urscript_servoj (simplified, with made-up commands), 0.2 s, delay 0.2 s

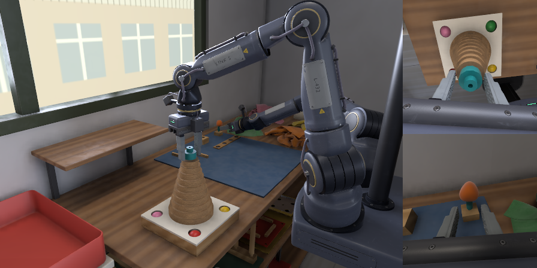R joints 43 71 39 63 -4 -18 124, 771 -427 63, 93 -13 -35, -13 -99 0, 38. L joints -47 25 -66 97 4 66 151, 433 291 242, 0 0 -100, -22 -98 0, 48. Torso joints 497. Base. Camera -85 923 591, 57 -75 -34, -80 -60 0
right: servoj([0.7515, 1.2412, 0.6805, 1.1069, -0.0660, -0.3186, 2.1624])
right: rq_move(167)
left: servoj([-0.8231, 0.4380, -1.1543, 1.7005, 0.0654, 1.1514, 2.6276])
left: rq_move(144)
set_torso([0.497])
set_base([0.000, 0.000, 0.0000])

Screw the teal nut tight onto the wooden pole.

left: servoj([-0.8225, 0.4390, -1.1527, 1.6993, 0.0660, 1.1511, 2.6263])
left: rq_move(185)
set_base([0.000, 0.000, 0.0001])
